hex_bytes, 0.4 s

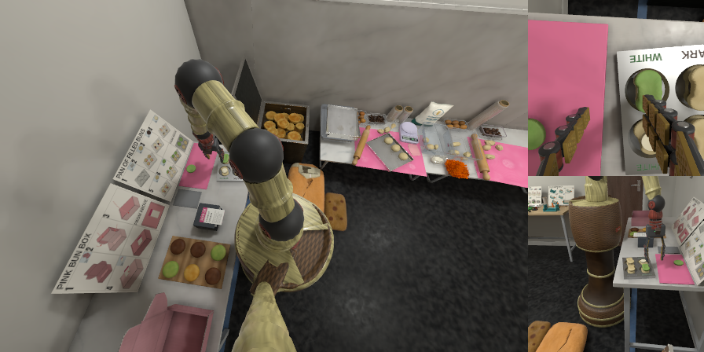R -284 952 587, -3 99 11, 100 3 -3, 68. Base. Camera 1033, 0 90 44, 100 0 0

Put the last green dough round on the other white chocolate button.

6463FD7E98989EB7E87BB800800800
